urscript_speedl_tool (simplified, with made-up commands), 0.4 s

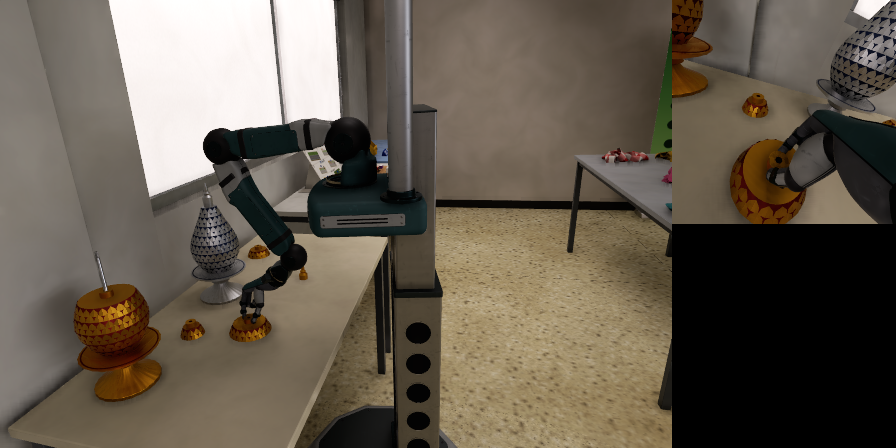R -297 633 1094, -26 93 -28, -78 -3 62, 13, tips 15 27 124, 15 66 126, 6 44 70. Base. Camera 677, -2 31 95, 100 6 0

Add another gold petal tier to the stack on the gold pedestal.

speedl(in_tool([0.030, 0.005, -0.041, 0.01, 0.00, -0.02]), a=5)
rq_move(255)
set_thumb([0.000, 0.000, 0.000])
set_index([0.001, -0.001, -0.001])
set_middle([0.000, 0.000, -0.007])
set_base([0.000, 0.000, 0.000])
